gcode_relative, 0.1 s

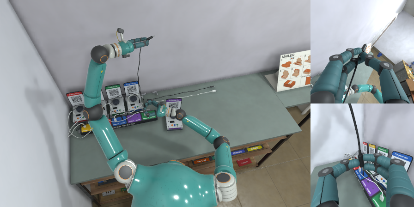R 511 229 266, 12 99 1, 99 -12 3, 6, tips 0 -14 129, 12 9 131, -12 10 130. L 536 200 750, 72 -67 -21, -53 -72 46, 0, tips 0 4 144, 12 -9 147, -12 -1 145. Base. Camera -273 27 1388, 59 10 -80, 15 -99 -1

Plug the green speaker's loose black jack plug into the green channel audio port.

T1 G91 G1 X0.0 Y0.0 Z0.0 A0.0 B0.0 C0.0 S0.0
T2 G91 G1 X0.0 Y0.0 Z0.0 A0.0 B0.0 C0.0 S0.1
M100 (base) 0.6 6.3 -0.3
